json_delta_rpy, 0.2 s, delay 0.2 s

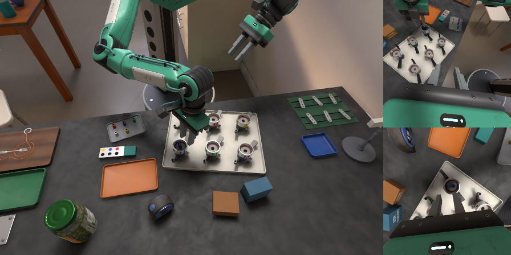R 635 -578 106, -2 -16 -99, -99 14 -1, 28. L 587 -274 235, -27 -61 -74, -92 40 0, 35. Camera 901 -854 655, -41 46 -79, 74 67 0

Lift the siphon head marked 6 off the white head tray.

{"right": {"position": {"x": 36.0, "y": 28.8, "z": 4.5}, "rotation": {"roll": -2.6, "pitch": 0.1, "yaw": 8.1}, "grip": 0.44}, "left": {"position": {"x": -1.9, "y": -13.6, "z": -15.5}, "rotation": {"roll": -3.4, "pitch": 0.8, "yaw": 5.4}}}
